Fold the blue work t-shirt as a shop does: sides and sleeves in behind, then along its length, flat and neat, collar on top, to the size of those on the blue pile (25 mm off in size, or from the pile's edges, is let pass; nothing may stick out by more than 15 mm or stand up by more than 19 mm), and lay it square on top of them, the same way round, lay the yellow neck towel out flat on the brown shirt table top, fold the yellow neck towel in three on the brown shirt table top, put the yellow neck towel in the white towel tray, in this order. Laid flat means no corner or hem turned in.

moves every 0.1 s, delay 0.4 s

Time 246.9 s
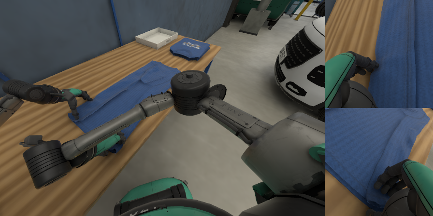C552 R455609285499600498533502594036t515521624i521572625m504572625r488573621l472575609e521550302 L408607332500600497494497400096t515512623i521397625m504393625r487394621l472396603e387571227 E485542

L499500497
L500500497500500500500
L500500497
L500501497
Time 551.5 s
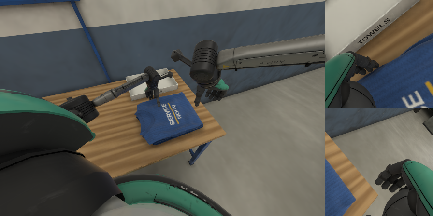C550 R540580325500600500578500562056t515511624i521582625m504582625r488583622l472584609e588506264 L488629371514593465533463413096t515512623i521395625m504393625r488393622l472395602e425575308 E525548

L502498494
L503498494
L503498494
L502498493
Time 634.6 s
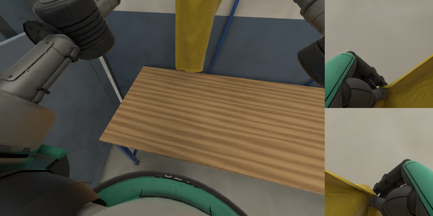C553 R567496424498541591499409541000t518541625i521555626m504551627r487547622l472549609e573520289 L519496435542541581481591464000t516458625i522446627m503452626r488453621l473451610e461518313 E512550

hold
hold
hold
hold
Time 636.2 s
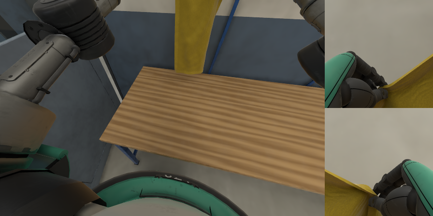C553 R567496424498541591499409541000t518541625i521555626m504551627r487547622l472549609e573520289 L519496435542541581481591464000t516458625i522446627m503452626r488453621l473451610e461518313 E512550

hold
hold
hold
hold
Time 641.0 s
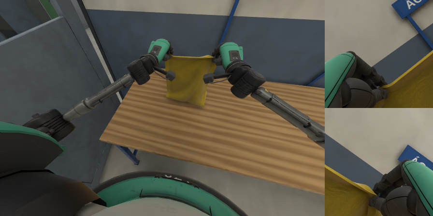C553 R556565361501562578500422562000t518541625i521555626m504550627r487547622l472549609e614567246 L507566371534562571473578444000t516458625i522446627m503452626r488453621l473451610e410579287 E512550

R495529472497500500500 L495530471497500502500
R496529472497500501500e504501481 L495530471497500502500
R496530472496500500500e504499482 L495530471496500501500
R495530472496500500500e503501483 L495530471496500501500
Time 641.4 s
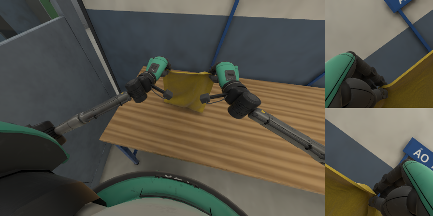C553 R553578349501566575500425566000t518541625i521555626m504550627r487547622l472549609e615570237 L505578359533565568471576441000t516458625i522446627m503452626r488453621l473451610e405582278 E512550

R495530472496500500500 L495530471497501501500
R495530472496500500500 L495531471497501501500e490500480
R496529472497500500500 L495529471497500501500
R496530472497500500500 L495530471496500502500
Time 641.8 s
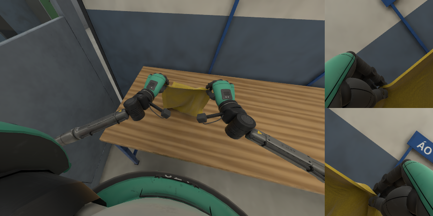C553 R551590337500569573500427569000t519541625i521555626m504550627r487547622l472549609e617571229 L502590347532569566470573438000t516458625i522446627m503452626r488453621l473451610e401584268 E512550

R496531472496500500500 L495531470496500502500
R496531472496500500500 L495530471497500501500
R495530472496500500500 L495529471497500501500
R496528473 L496528473496501501500e495497486
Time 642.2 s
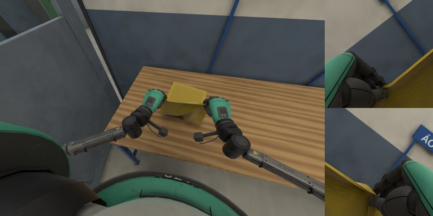C553 R549602325500571570500430571000t519541625i521555626m504549627r487547622l472549609e617572222 L500602335530572563468570436000t516458625i522446627m502452626r488453621l473451610e397585259 E512550

R497526476497500500500 L496526475496501501500e495497489
R497521481497500500500 L497522480e497499490
R498516486 L498517484498500501500
R499510492 L499509491
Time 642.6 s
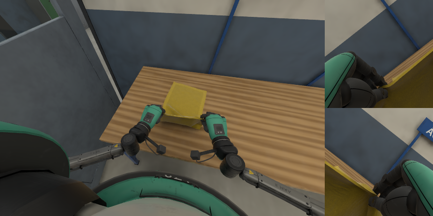C553 R547614313500574567500433574000t519541625i521555626m504549627r487547622l472549609e616573216 L498614324529574560467567433000t516458625i522446627m502452626r488453621l473451610e395585251 E512550

L499505496
R501502499499500500500
hold
L500501499
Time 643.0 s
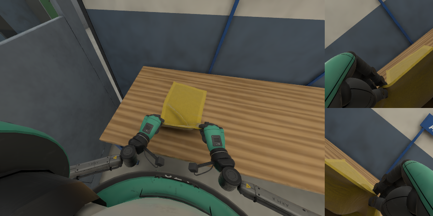C553 R545620307500576565500435576000t519541625i521555626m504549627r487547622l472549609e615574214 L497620317528576559466565432000t516458625i522446627m502452626r488453621l473451610e394584247 E512550

hold
hold
hold
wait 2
R501501501 L501501500
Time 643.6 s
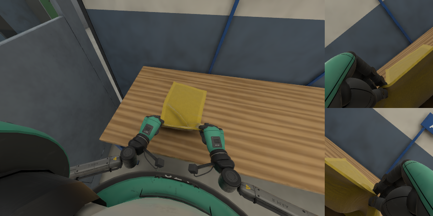C553 R545620306500576565500435576000t519541625i521555626m504549627r487547622l472549609e615574213 L497620317528576558466565432000t516458625i522446627m502452626r488453621l473451610e394584247 E512550

R502501502 L501501502 B498501500
R503500504 L502501504 B496501500
R503500505 L502501504 B494501500
R503500506 L503501505 B492501500
R505501508 L504501507 B491502500
R505501509 L505501509 B489503500
R506501511e502497507 L505501511 B488503500
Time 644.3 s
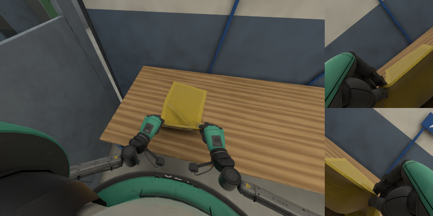C553 R546620308500576565500435576000t519541625i521555626m504549627r487547622l472549609e615573214 L498620319528576558466565432000t516458625i522446627m503452626r488453621l473451610e395585248 E512550

R506500512 L505501511 B487503500
R507500513 L506500512 B486503500
R508501513 L507501513 B485503500
R508501514 L507501513 B485503500
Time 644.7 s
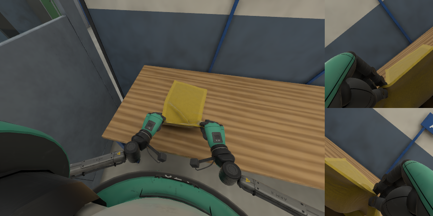C553 R548621312500576565500435576000t519541625i521555626m504549627r487547622l472549609e615573216 L499621323528576558466565432000t516458625i522446627m502452626r488453621l473451610e398587250 E512550

R508500514 L507501513 B484504500
R508500515 L507501515 B484504500
R507500515 L507501514 B484504500
R508500515 L507501514e508503512 B484504500
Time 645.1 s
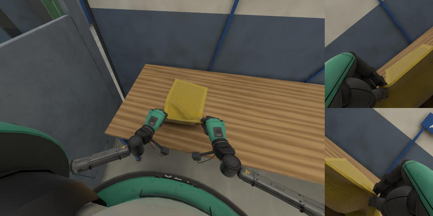C552 R551621318500576565500435576000t519541625i521555626m504549627r487547622l472549609e616573218 L502621329528576558466565432000t516458625i522446627m502452626r488453621l473451610e401589253 E512550

R508501515 L508501514e507502513 B484503500
R507501513 L507501513 B485503500
R508500513 L507501512 B486503500
R507500512 L507501511 B487503500
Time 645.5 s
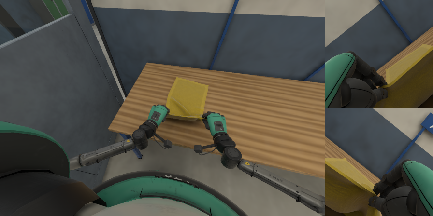C553 R554620324500576565500435576000t519541625i521555626m504549627r487547622l472549609e615574221 L505621335528576558466565432000t516458625i522446627m502452626r488453621l473451610e405591257 E512550

R506501511 L505501510 B488503500
R506501510 L505501509 B490503500
R505500509 L505501508 B491502500
R504500508 L504501507 B493501500
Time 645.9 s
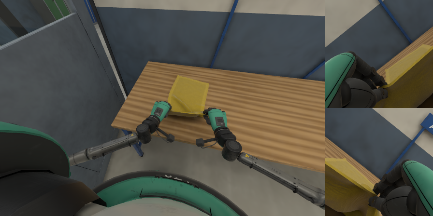C552 R556620330500576565500435576000t519541625i521555626m504549627r487547622l472549609e615574223 L508621340528576558466565432000t516458625i522446627m502452626r488453621l473451610e408593261 E512550

R504501506 L503501505 B494501500
R503501504 L503501503 B496501500
R502501503 B497501500
hold
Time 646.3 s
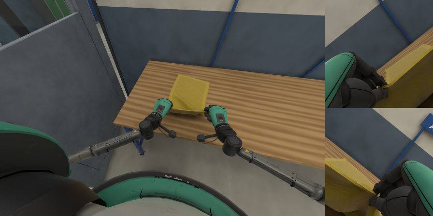C553 R558620333500576565500435576000t519541625i521555626m504549627r487547622l472549609e615574224 L509621344528576558467565432000t516458625i522446627m502452626r488453621l473451610e411593263 E512550

hold
L501501500
hold
hold
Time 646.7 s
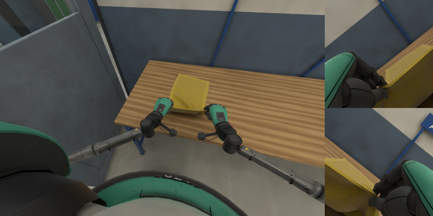C552 R558620334500576565500435576000t519541625i521555626m504549627r487547622l472549609e615575225 L510621345528576558467565432000t516458625i522446627m502452626r488453621l473451610e411594263 E512550

L500501499
hold
hold
R498502497500501500500 L498502498
R495505493 L496505496500501500500
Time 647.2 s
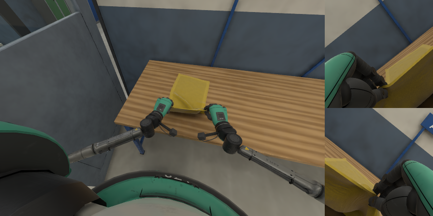C553 R558620334500576565500435576000t519541625i521555626m504549627r487547622l472549609e615575225 L510621345528576558467565432000t516458625i522446627m502452626r488453621l473451610e411594263 E512550

R492509488501502500500 L493508493501502500500
R489513485501503500500 L490511491501503499500
R487515482501504500500 L489513489500503499500
R487516481500504500500 L488516488500504499500
R487517480500504500500 L488517487500504499500
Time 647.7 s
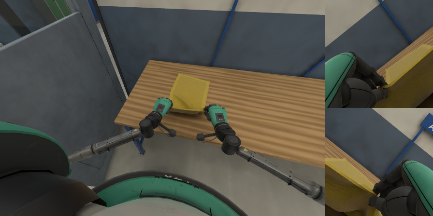C553 R557622333501576565501435576000t519541625i521555626m504549627r487547622l472549609e613576223 L509622344528576559466565432000t516458625i522446627m502452626r488453621l473451610e409593261 E512550

R487517479501504500500 L487517486501503499500
R487517479502504500500 L487516485501503499500
R488517479502503500500 L487516484501503499500
R488517479501503500500e491509494 L487517483501503499500
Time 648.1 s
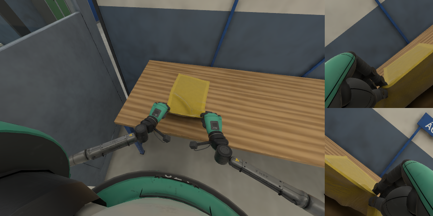C553 R552627325504575566505434575000t519541625i521555626m504549627r487547622l472549609e609582221 L504627340532575558464567435000t516458625i522446627m502452626r488453621l473451610e405592256 E512550

R489518479501503500500 L488518483501503499500
R490517481501503500500 L489518484501503499500
R491516483501503500500 L491516485501503499500
R493513487501502500500 L493513487
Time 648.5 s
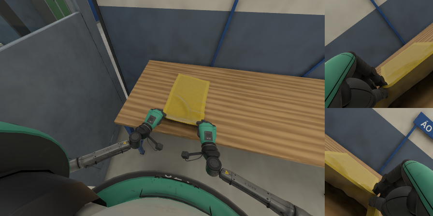C553 R546634317508573568508431572000t519541625i521555626m504549627r487547622l472549609e604587217 L499633334535573559462568438000t516458625i522446627m502452626r488453621l473451610e401590249 E512550

R495510490501501500500 L495509491500502499500
L497506495
R499503498 L499503498
R500502499
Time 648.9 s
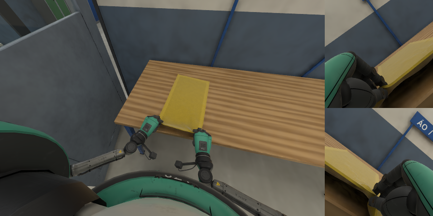C553 R542640309511571569511430570000t519541625i521555627m504549627r487547622l472549609e600590215 L495639327539571559460570441000t516458625i522446627m502452626r488453621l473451610e399588246 E512550

hold
R501501499
R501502500 L500502500
R502503502 L501503501
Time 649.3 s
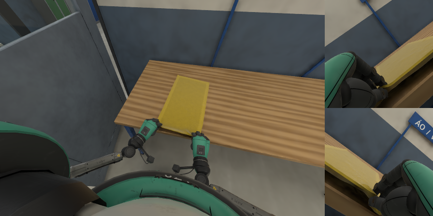C553 R541641308511570570511429570000t519541625i521555626m504549627r487547622l472549609e599591214 L494641326540570559460571442000t516458625i522446627m502452626r488453621l473451610e398588246 E512550

R503503504 L502503503
R503503506 L502502504499499500500
R504502507 L502502504
R505502507500499500500 L503502504500499500500
R505501508500498500500 L503501505500499500500
